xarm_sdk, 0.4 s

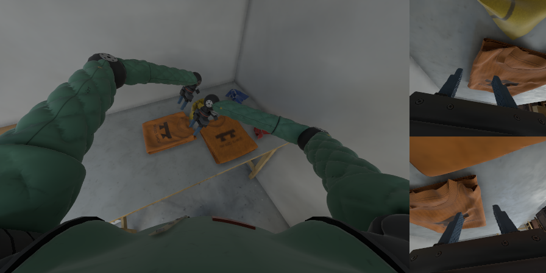R 683 71 900, -24 52 -82, -91 -41 0, 60. L 911 173 900, -23 53 -82, -91 -41 0, 60. Base. Head 0 53. Camera 142 -1 1553, 60 0 -80, 0 -100 0
right.set_servo_cartesian([682.9, 71.3, 899.7, 179.8, 35.1, -66.1])
right.set_gripper_position(464)
left.set_servo_cartesian([910.8, 172.8, 899.5, -179.8, 35.2, -65.9])
left.set_gripper_position(462)
base.move(0.0, 0.0, 0.0)
head.move(0.0, 52.7)

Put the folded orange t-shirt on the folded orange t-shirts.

right.set_servo_cartesian([679.7, 79.0, 857.7, 185.0, 30.9, -63.3])
right.set_gripper_position(419)
left.set_servo_cartesian([899.8, 174.0, 857.4, -184.9, 30.7, -68.2])
left.set_gripper_position(352)
head.move(-0.1, 52.6)
